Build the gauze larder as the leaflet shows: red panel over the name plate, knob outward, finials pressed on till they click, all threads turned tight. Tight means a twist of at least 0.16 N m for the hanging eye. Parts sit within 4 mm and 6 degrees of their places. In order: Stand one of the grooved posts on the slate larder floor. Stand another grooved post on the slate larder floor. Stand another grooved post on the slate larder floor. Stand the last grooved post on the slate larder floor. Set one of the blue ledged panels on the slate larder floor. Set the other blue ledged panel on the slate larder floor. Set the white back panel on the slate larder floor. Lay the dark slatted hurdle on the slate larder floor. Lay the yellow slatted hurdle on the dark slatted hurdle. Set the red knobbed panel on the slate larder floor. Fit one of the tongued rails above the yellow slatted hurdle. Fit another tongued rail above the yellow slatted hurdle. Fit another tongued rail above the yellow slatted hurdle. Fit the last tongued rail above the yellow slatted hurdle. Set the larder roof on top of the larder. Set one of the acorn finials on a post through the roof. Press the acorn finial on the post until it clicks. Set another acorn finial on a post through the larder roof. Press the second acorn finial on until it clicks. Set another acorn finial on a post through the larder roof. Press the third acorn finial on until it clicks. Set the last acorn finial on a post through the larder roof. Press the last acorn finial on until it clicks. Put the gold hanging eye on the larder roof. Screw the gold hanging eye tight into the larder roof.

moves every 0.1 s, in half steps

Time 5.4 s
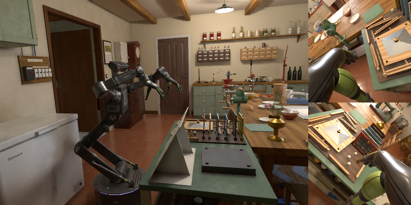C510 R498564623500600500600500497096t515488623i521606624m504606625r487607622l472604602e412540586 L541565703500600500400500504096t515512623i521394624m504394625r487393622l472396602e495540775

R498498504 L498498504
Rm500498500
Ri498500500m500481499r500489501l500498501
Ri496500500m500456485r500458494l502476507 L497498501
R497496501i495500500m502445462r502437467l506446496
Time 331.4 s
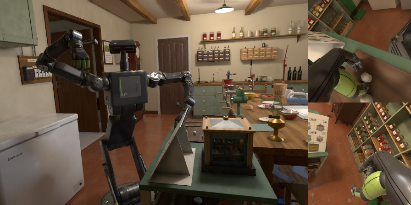C510 R416514504500600500552500414022t515521624i515572625m506543574r490540566l479539560e342494559 L542624613500600500571500571036t515478624i524428625m507428626r490460566l479461559e565532690

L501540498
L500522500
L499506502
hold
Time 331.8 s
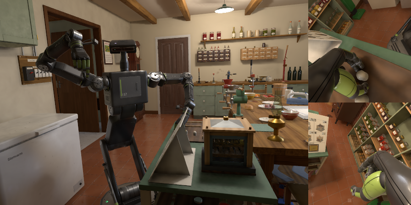C510 R416514504500600500552500414022t515521624i515572625m506543574r490540566l479539560e342494559 L542629613500600499571500571036t515478624i524428625m507428626r490460566l479461559e566535688

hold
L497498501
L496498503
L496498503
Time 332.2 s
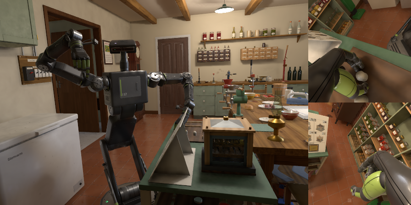C510 R416514504500600500552500414022t515521624i515572625m506543574r490540566l479539560e342494559 L542629614500600499571500571036t515478624i524428625m507428626r490460566l479461559e566535688

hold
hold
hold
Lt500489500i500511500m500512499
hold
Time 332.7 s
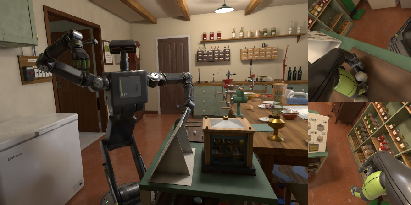C510 R416514504500600500552500414022t515521624i515572625m506543574r490540566l479539560e342494559 L542629614500600500571500571025t515474624i524433626m507434626r490460566l479461559e566535688

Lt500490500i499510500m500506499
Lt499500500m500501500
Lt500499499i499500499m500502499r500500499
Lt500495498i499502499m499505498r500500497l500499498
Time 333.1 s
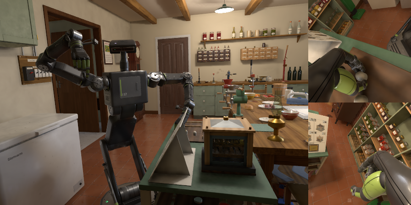C510 R416514504500600500552500414022t515521624i515572625m506543574r490540566l479539560e342494559 L542629614500600499571500571018t515471624i523439625m507437625r490460566l479461559e566535688

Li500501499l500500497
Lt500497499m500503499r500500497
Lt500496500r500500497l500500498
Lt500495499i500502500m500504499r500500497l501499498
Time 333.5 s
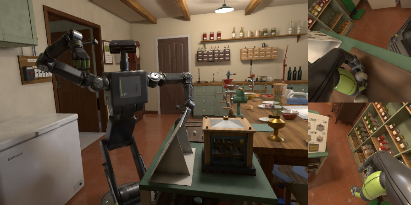C510 R416514504500600500552500414022t515521624i515572625m506543574r490540566l479539560e342494559 L542629614500600499571500571017t515470624i524439625m506438625r490460562l479461556e566535688

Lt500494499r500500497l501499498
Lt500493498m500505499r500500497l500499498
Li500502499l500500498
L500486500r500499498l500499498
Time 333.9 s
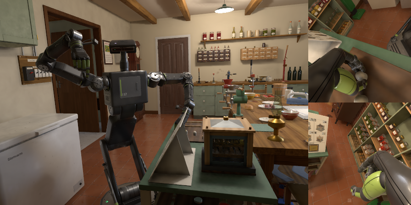C510 R416514504500600500552500414022t515521624i515572625m506543574r490540566l479539560e342494559 L542629614500600500571500571016t515469624i524440625m507438626r491460559l479460553e566535688

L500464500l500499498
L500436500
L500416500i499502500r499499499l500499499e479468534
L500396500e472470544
